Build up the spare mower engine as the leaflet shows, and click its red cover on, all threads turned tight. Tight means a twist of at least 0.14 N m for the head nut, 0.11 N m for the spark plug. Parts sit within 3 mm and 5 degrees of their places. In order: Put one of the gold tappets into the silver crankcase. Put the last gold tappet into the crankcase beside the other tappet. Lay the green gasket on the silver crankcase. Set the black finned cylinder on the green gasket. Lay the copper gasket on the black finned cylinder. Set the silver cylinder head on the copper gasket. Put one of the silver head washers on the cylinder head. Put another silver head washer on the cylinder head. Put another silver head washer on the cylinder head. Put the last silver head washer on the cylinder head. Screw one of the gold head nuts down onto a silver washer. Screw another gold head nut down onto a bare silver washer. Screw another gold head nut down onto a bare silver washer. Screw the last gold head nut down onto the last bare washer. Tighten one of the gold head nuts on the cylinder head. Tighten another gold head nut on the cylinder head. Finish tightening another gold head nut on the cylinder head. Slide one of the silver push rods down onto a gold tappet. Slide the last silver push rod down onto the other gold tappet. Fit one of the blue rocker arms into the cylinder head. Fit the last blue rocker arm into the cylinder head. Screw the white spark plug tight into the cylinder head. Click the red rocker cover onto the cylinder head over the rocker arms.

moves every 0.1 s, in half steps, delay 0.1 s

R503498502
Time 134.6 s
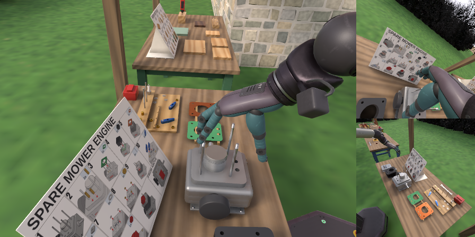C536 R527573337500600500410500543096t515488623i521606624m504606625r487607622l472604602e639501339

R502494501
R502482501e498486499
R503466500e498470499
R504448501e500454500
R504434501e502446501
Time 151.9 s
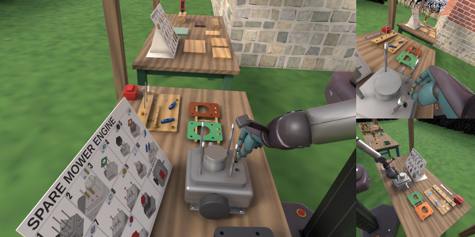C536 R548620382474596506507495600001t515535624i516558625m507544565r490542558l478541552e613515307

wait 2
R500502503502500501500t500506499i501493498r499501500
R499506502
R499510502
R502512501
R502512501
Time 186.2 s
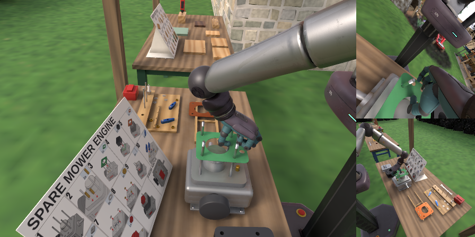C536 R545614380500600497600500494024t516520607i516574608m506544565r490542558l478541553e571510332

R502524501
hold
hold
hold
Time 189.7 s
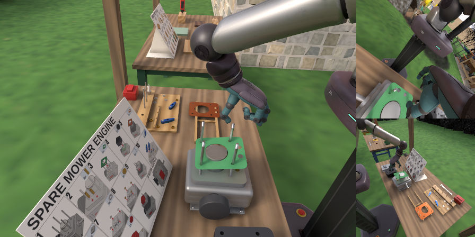C536 R545590379499600497600500494043t516508617i514589619m506544574r490540566l479539560e579496334

Rt500488501i501508500
Rt500495499
Ri500501500
hold
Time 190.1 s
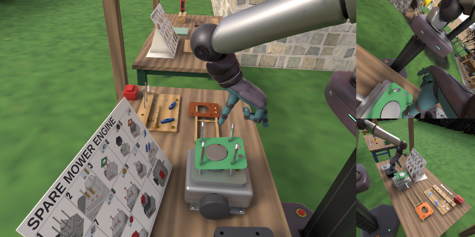C536 R545590379499600497600500494070t516489623i515605624m506544574r490540566l479539560e579496334

hold
hold
R502496501504490501500t500509501i500495501
R502496501507480500500
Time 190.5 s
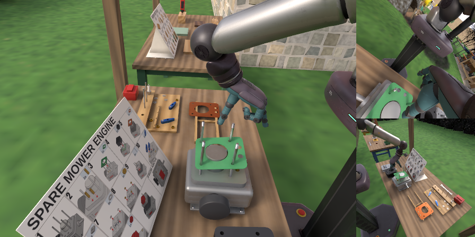C536 R545590379499600497600500494071t515489623i515606624m506544574r490540566l479539560e579496334

R501496498512466501500t500508501i500495501
R501500498514458500500t500506500i500492501
R501504498516454502500t500505500
R503508500518452503500t500505500i500494500
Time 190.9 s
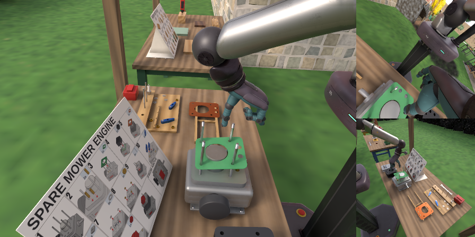C536 R545590379499600503599500512055t515499624i515596625m506544574r490540566l479539560e583497330

R503508500517452504500t500505500i500496500e549516454
R503508500518450505500t500506500i500496500e554516455
R503508500517450507500i500495500e557514457
R503510500516450509500t500505500
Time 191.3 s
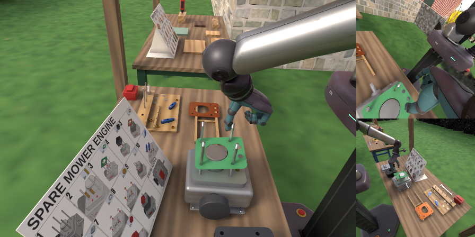C536 R545591379495599512592500539046t515506624i515590626m506544574r490540566l479539560e590499324

R506512499516452509500t500504500i500496500
R506512499515450510500t500504500i500495500
R504512501515450510500t500504500i500495500
R504512501512450511500t500504500i500495500
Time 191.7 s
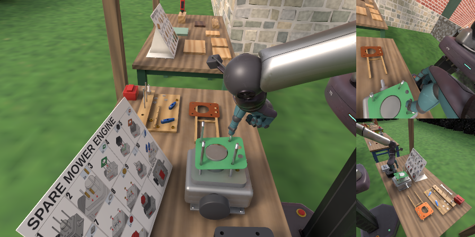C536 R545593379486597518578500562038t515510624i515585625m506544574r490540566l479539560e600500318

R504512501512452511500i500495500
R504512501511452512500t500503500i500495500
R504514501511452515500t500503500i500495500
R504514501508450516500t500503500i500495500
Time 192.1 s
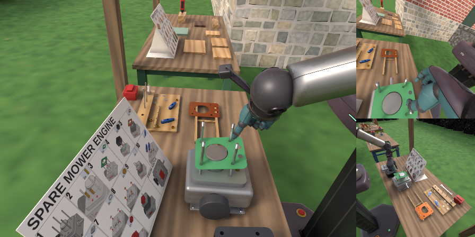C536 R544595379475595519559499581032t515514624i515578625m506544574r490540566l479539560e610501313

R504516501508450516500t500504500i500495500
R503518502508450516500t500504500i500495500
R503522502507452517500t500504500i500495500
R502528504506452516500t500504500i500495500
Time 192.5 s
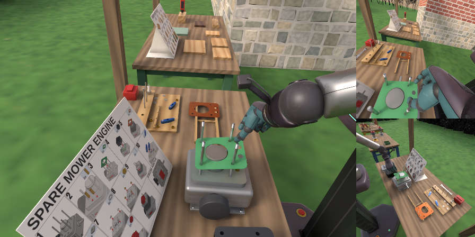C536 R544598379462591515534499594024t515519624i515573626m506544574r490540566l479539560e620502311

R500542503504456515500t500504500i500495500
R499558502502462514500t500504500i500495500
R497562500500472510500t500504500i500495500
R500554500t500504500i500495500
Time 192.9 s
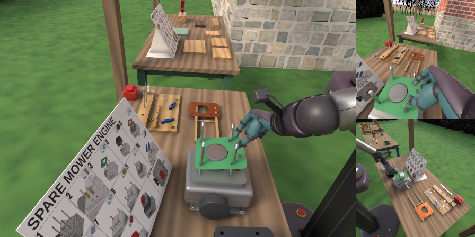C536 R544605379452587506511499599017t515523624i515567626m506544574r490540566l479539560e625507308

R502536501500492503500t500504500i500494500
Rt499505500i500494500
R500506503t499505500i500494500
Rt500505500i501495500
